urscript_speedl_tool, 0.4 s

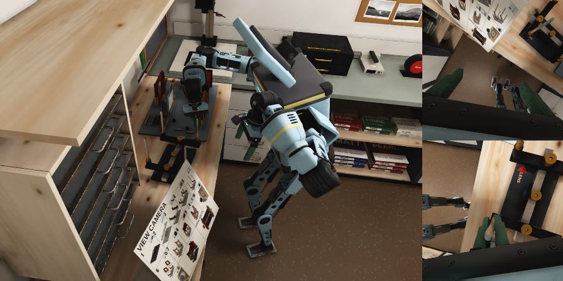R -33 994 1159, 11 93 -36, -96 0 -29, 9. L 146 822 862, -25 97 -5, -20 0 98, 110. Base. Camera 1175, 2 68 73, 100 -3 0

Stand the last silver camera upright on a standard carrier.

speedl(in_tool([-0.001, 0.000, 0.003, 0.00, 0.00, 0.00]), a=5) # right
rq_move(171) # right
speedl(in_tool([0.000, 0.000, 0.000, 0.00, 0.00, 0.00]), a=5) # left
rq_move(0) # left
set_base([0.000, 0.000, 0.000])
